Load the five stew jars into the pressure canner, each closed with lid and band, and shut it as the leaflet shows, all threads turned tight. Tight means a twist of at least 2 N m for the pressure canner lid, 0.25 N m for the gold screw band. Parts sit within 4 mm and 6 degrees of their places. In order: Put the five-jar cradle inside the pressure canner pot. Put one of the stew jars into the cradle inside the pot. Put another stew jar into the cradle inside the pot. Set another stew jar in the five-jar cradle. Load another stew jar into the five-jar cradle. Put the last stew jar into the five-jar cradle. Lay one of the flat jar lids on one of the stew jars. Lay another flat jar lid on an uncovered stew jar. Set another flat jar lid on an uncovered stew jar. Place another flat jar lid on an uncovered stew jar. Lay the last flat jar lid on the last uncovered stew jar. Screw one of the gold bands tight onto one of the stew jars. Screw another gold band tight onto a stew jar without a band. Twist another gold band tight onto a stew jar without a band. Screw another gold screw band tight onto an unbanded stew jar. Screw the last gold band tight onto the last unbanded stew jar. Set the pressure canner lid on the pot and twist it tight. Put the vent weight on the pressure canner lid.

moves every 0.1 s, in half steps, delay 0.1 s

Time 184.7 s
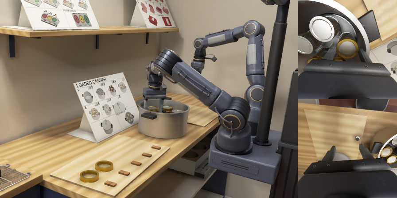C515 R578599735500600500467500406076e637516689 L514627661500600500402500482070e522551585

L503508497502610501500e483526494
L503508497502610501500e483528494
L503508497500610500500e485528495
L501508498500610500500e484530497
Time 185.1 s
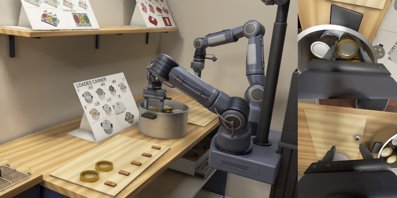C515 R578599735500600500467500406076e637516689 L515627661500600500418500557070e519556584

L501508498500608500500e485528495
L501508498502608501500e487526496
L501508496502610501500e487528496
L501508496500608500500e489526496
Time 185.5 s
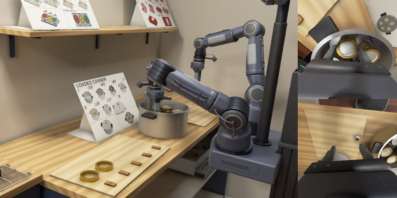C515 R578599735500600500467500406076e637516689 L515627661500600500492500600070e517561583

L501508496500606500500e488526498
L501508496502594501500e490522497
L501508496502578501500e491522495
L501508498500548500500
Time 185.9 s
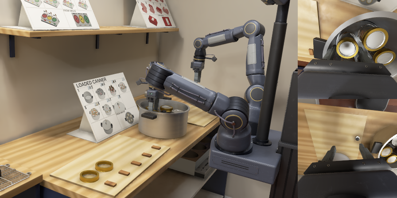C515 R578599735500600500467500406076e637516689 L515627661500600500547500588070e515564583

hold
hold
hold
L501508496500502500510
L501508496500502500505
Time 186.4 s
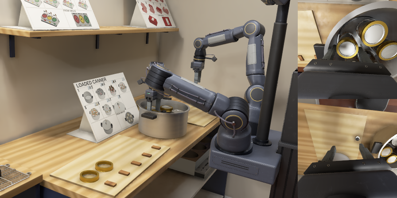C515 R578599735500600500467500406076e637516690 L515627661500600500554500584070e515565583

hold
L501506498
L497492495503494499500
L499474496502486501500
